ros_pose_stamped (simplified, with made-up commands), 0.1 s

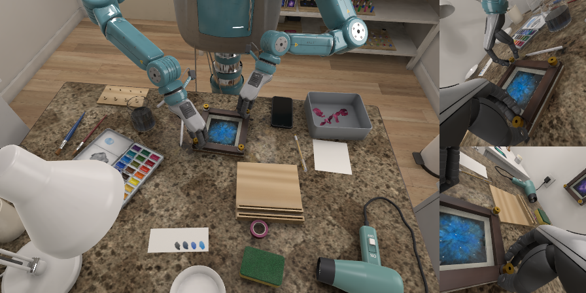R 585 -37 47, 0 -1 -100, 71 70 0, 24, tips 15 27 125, 24 66 125, 7 67 125. L 440 110 49, -1 -1 -100, -90 43 0, 24, tips 16 -27 125, 24 -66 125, 6 -66 126. Base. Camera 1071 98 672, -60 -8 -80, -12 99 0
right_pose: {position: {x: 0.5845, y: -0.0366, z: 0.0471}, orientation: {x: 0.385, y: 0.923, z: -0.003, w: 0.003}}
right_gripper: {position: 0.0241}
right_thumb: {thumb_x: 0.0155, thumb_y: 0.0273, thumb_z: 0.1248}
right_index: {index_x: 0.0239, index_y: 0.0662, index_z: 0.1254}
right_middle: {middle_x: 0.0067, middle_y: 0.0667, middle_z: 0.1254}
left_pose: {position: {x: 0.4402, y: 0.1103, z: 0.0487}, orientation: {x: 0.532, y: -0.847, z: 0.001, w: 0.005}}
left_gripper: {position: 0.0238}
left_thumb: {thumb_x: 0.0155, thumb_y: -0.0275, thumb_z: 0.1248}
left_index: {index_x: 0.0240, index_y: -0.0664, index_z: 0.1255}
left_middle: {middle_x: 0.0064, middle_y: -0.0663, middle_z: 0.1257}
base: {forward: 0.0000, left: 0.0000, turn_left: 0.000}

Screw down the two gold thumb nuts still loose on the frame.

right_pose: {position: {x: 0.5866, y: -0.0369, z: 0.0473}, orientation: {x: 0.255, y: 0.967, z: -0.004, w: 0.003}}
right_thumb: {thumb_x: 0.0157, thumb_y: 0.0274, thumb_z: 0.1243}
right_index: {index_x: 0.0239, index_y: 0.0664, index_z: 0.1251}
left_pose: {position: {x: 0.4406, y: 0.1106, z: 0.0483}, orientation: {x: 0.647, y: -0.762, z: 0.000, w: 0.000}}
left_gripper: {position: 0.0245}
left_thumb: {thumb_x: 0.0157, thumb_y: -0.0272, thumb_z: 0.1248}
left_index: {index_x: 0.0240, index_y: -0.0663, index_z: 0.1255}
left_middle: {middle_x: 0.0063, middle_y: -0.0668, middle_z: 0.1258}
base: {forward: 0.0001, left: -0.0002, turn_left: 0.000}
